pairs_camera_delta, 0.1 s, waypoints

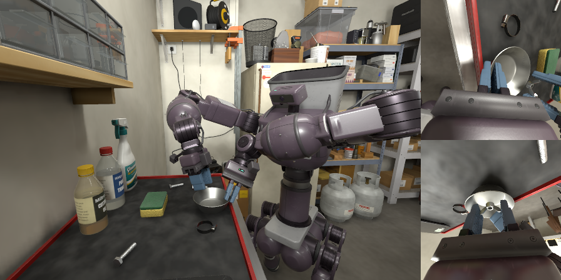R -24 136 595, 29 96 8, 44 -20 88, 37. L 58 175 570, -41 88 -26, -91 -40 10, 6. Camera 329, -1 -98 -21

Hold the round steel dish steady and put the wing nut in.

R: position x=+3 y=+2 z=-4 rotation rx=+0.0 ry=+0.3 rz=-0.2 grip=-4 | L: position x=+0 y=+0 z=+0 rotation rx=+0.7 ry=+0.2 rz=+0.0 grip=-1
